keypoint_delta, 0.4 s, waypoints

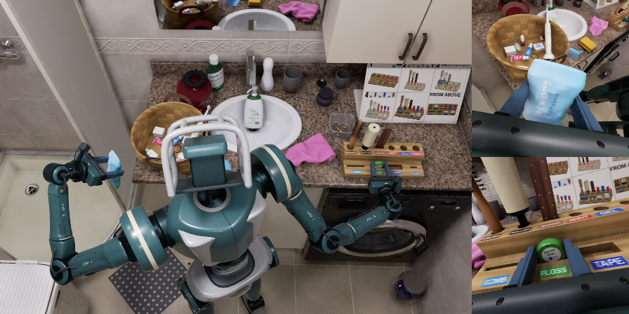R 541 1397 849, 1 15 99, 100 0 -1, 44. L -439 1195 736, 60 62 50, 64 0 -77, 61. Base. Camera 2327, -2 84 54, 100 2 0

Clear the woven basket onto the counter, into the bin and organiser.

R500507500504500500495500500 L500500500497500503503500496
